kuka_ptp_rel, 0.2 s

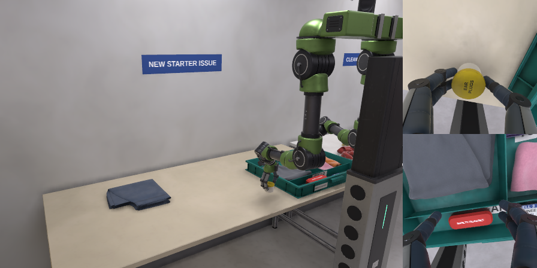R joints 25 -5 99 42 -103 76, 426 -295 150, 8 2 -100, -11 -99 -3, 105, tips 0 -62 145, 12 60 147, -12 60 147. L joints -11 -11 93 40 -73 99, 386 93 77, 0 0 -100, 11 -99 0, 44, tips 0 30 145, 12 -31 146, -12 -31 146. Torso joints 836. Base. Camera -690 1209 815, 82 -50 -28, -53 -85 0

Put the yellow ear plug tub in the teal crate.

R: GRIP(104.9)
L: PTP_REL {A1 -1.80, A2 -0.46, A3 3.47, A4 -0.77, A5 -1.36, A6 3.20}
L: GRIP(28.9)
